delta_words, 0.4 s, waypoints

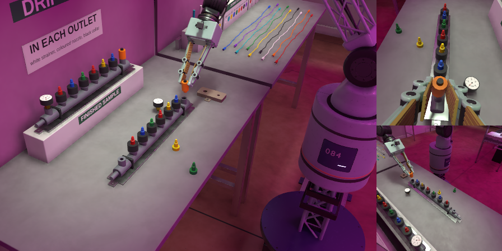R 28 779 1382, -30 72 -62, -87 5 49, 28. Base. Camera 919, 2 59 81, 100 -4 0

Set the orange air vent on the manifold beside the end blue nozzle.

R left 4 down 6 near 4 ccw 2 tipleft 3 close 6 B500500500
